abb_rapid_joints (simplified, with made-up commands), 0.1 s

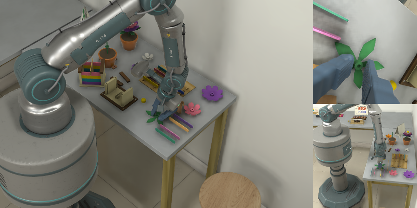R joints 9 56 115 42 24 -72, 456 4 668, -11 29 -95, -36 88 32, 20. Torso joints 151. Camera -303 -1030 2058, 41 56 -72, 82 -57 3
MoveAbsJ [8.7,56.3,114.8,42.4,23.9,-71.9], v10, fine, tool0;
g_MoveTo 19.9;
Set_torso [151.2];

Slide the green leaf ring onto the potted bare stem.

MoveAbsJ [8.6,57.0,114.6,43.2,23.5,-72.8], v40, fine, tool0;
